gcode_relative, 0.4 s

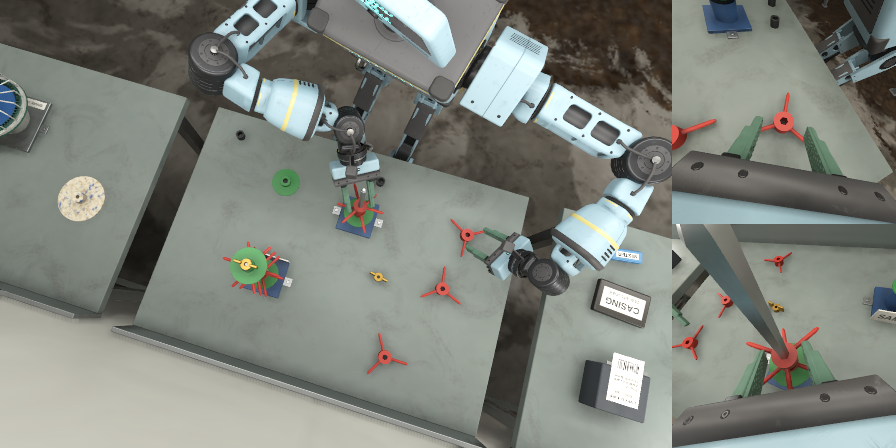R 427 113 932, 50 51 -70, 71 -70 0, 48. L 325 427 855, -19 -68 -71, -96 27 0, 58. Camera 686 201 1960, -18 -11 -98, -53 85 0

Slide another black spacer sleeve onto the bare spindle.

T1 G91 G1 X-6.6 Y-6.4 Z8.4 A0.0 B0.0 C0.0 S49.0
